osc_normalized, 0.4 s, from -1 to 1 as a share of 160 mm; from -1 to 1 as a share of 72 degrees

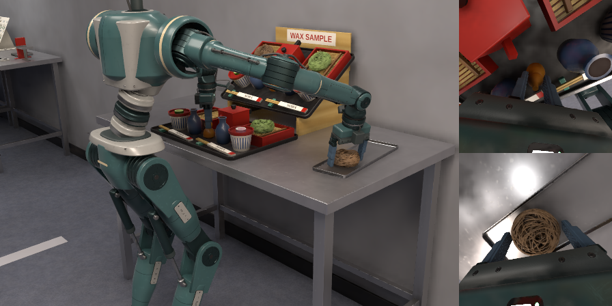R 406 -532 21, 5 21 -98, 96 -27 -1, 102. L 287 -6 59, 0 0 -100, -71 -70 0, 30. Base. Camera -889 -1487 606, 61 72 -33, 75 -66 -3

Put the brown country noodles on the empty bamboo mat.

[0.002, 0.000, -0.009, 0.000, 0.000, 0.000, -0.44, 0.001, 0.000, -0.002, 0.000, 0.000, 0.000, 0.23, 0.000, 0.000, 0.000]
